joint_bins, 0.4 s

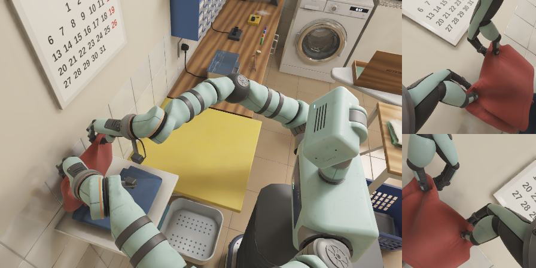R joints 126 25 -87 58 77 -77 93, 691 52 1230, 53 -4 -85, 85 1 53, 3, tips 11 31 104, 18 45 105, 4 47 106. L joints 119 64 -90 74 110 -38 13, 700 171 1230, 50 -11 -86, -70 53 -48, 0, tips 18 -36 103, 18 -52 105, 0 -46 105. Torso joints 217. Base. Camera 348 469 1810, 9 -65 -75, -98 -19 4

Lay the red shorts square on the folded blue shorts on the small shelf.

126 134 124 148 121 124 147 0 128 128 128 128 128 128 128 128 128 127 136 121 146 108 142 142 1 128 128 128 128 128 128 128 128 128 128 128 128 128
